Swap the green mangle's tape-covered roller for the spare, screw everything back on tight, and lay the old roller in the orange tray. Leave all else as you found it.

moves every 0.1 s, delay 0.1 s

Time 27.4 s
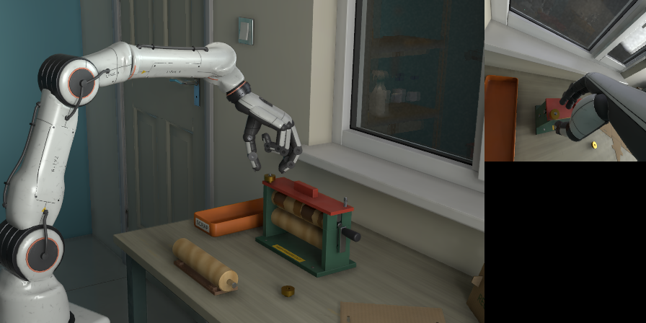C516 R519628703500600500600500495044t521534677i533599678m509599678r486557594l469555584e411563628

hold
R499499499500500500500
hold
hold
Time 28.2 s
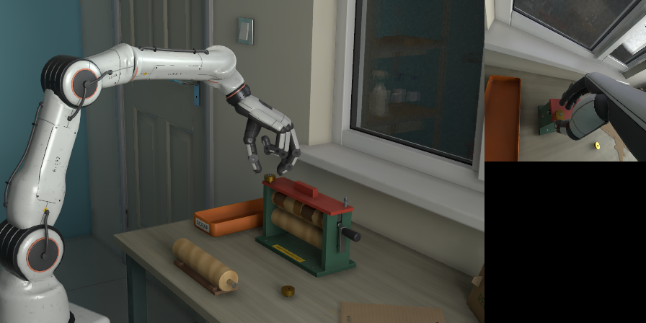C516 R519631705500600500600500495036t521538677i533595678m509595678r486557594l469555584e412563629

R499506499t500505500i500495500m500495500
R499504499t500505500i500495500m500495500
Rt500505500i500495500m500495500
Rt500499500i500498500m500495500
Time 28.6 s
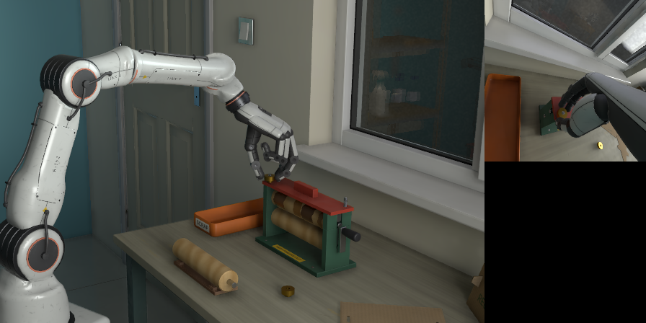C516 R519634704500600501600500494024t521543677i534589678m509589678r486557594l469555584e412563629

R500500499t500507498i499497499m500497499
Rt502520494i498491497m499492496r500501496l501501497
Rt503532489i498485495m499487494r500500496l501501496
Rt504535487i498484494m499486493r500500496
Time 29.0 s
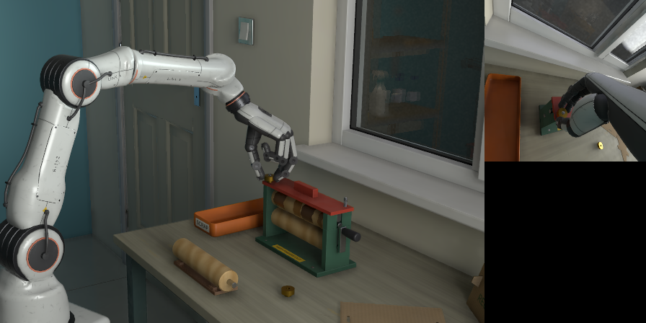C516 R519634704500600501600500494020t522545676i533587678m509586677r486558591l470556582e412563629

Ri498483494m499485493r500500496l501501496
R500499500500497500500t503534487i497483494r500500496
R500499499500484500500r500501496l501501497
R500499499500470500500r500501496l500501497
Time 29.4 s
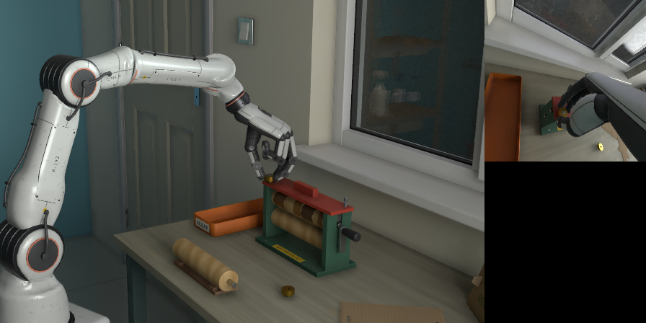C516 R519634705500600500600500499018t522547676i534586678m508586677r486557586l470557578e411563629

R500499499500467499500
R500499499501470499500r499501496l500501497
R500499499501472500500
R500499499501473500500
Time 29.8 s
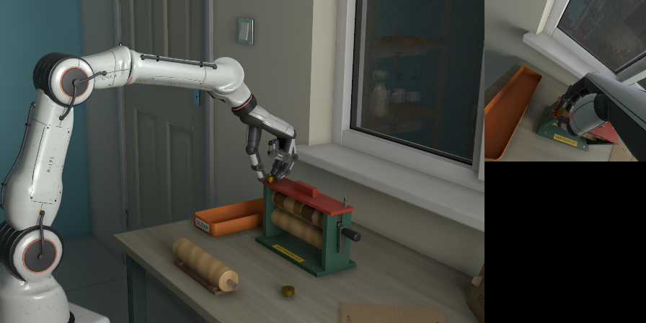C516 R519634704501600499589500545018t522547676i534586678m508585677r486558582l470558574e409561623

R500499499501474500500r500502498l500501499
R500498500501479500500
R500498500501489500500
hold
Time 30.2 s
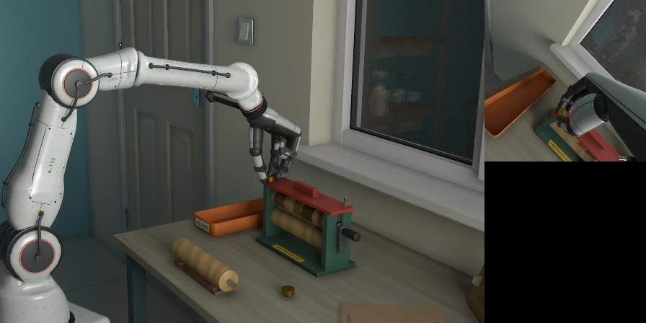C516 R519634704501600499569500572018t522547676i534586678m508585677r486560580l469560573e412561622

hold
R508499504501501501500t501527491i497487496m500489496
R515499507t500510497i499495498m500496498
R521499506t500502499i500502500m500503500
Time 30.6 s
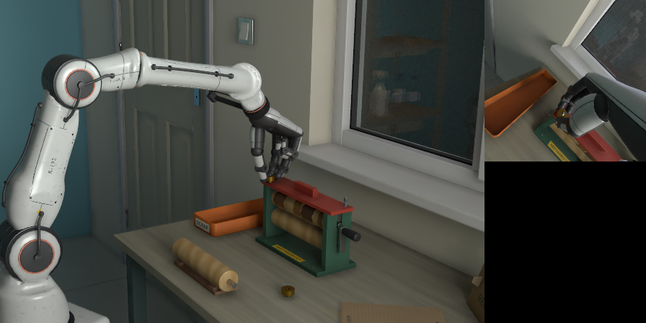C516 R520634705499600500569500572019t523542677i533583677m508581676r486560580l469560573e414562622

R524500505t499506499i501505501m500507502
R520501510t499511498i501507502m500506502
R512501515i501504501m500504501
R502500518t505501499i500506500m500506500r500499501l500499501
